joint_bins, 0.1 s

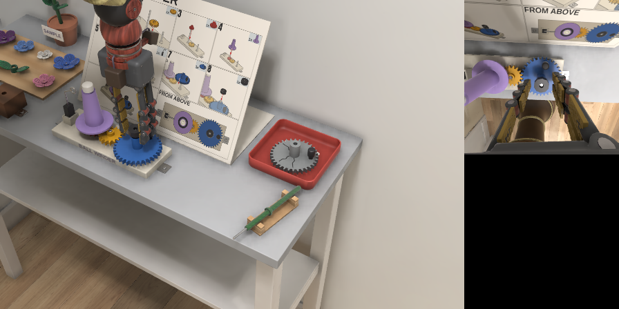R joints 16 25 33 85 0 36 169, 599 -165 85, 0 0 -100, -8 -100 0, 44. Torso joints 254. Base. Camera -199 -692 873, 68 27 -68, 37 -93 0

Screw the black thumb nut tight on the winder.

128 125 126 129 128 132 128 85 128 128 128 128
